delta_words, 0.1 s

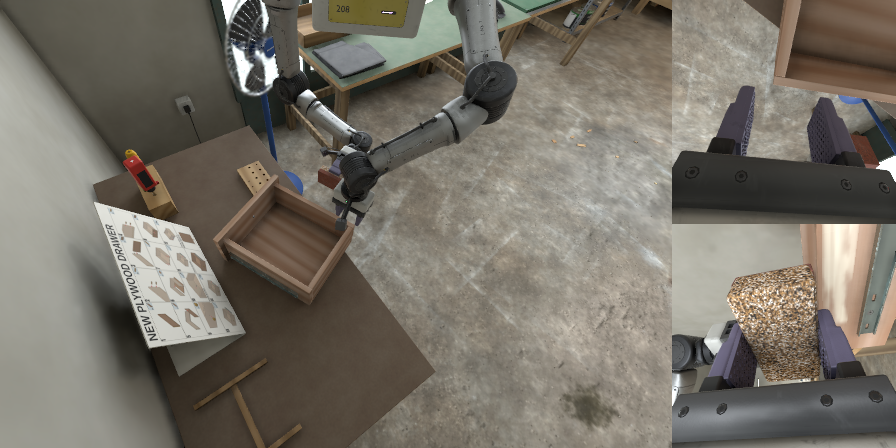R 34 765 657, -51 0 -86, -2 100 1, 54. L 75 709 479, -2 100 1, -86 -2 51, 50. Base. Camera 1700, 4 85 53, 100 -5 0

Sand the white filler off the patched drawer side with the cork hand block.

R down 20 close 10 L down 20 B500500500
